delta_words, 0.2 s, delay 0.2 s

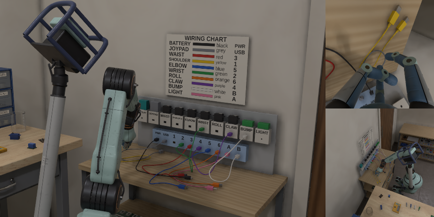R -178 585 1736, -18 88 44, -33 -47 82, 34, tips 0 28 102, 20 12 146, -20 12 146. Base. Camera 652, 0 22 98, 100 -1 0

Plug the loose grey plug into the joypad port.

R left 2 down 23 away 8 close 1t500500500i500500500m500500500
